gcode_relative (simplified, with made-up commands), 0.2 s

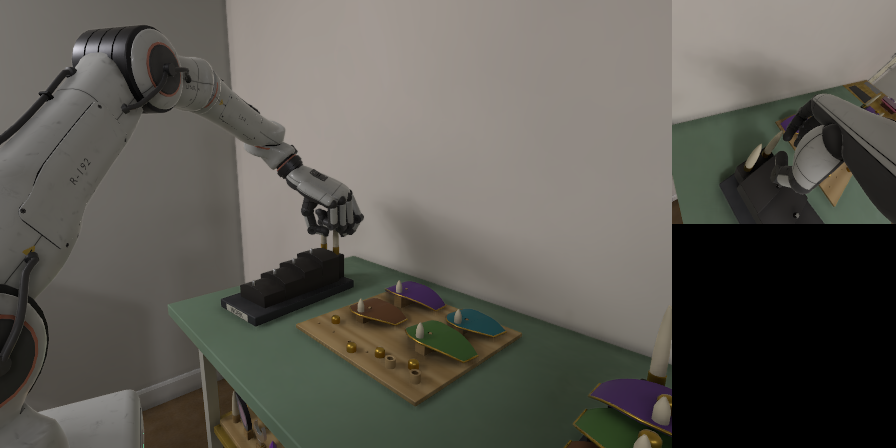R 632 466 133, 15 11 -98, 74 -67 4, 11, tips 24 44 155, 25 90 157, 9 62 105, -14 58 92, -30 56 82. Camera 227 -386 379, 42 88 -22, 90 -44 -1

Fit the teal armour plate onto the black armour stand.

G91 G1 X-5.0 Y-24.9 Z7.4 A0.1 B-0.4 C-1.9 S10.9
M100 (ring) 0.0 -0.7 1.5
M100 (little) -0.4 0.0 1.1
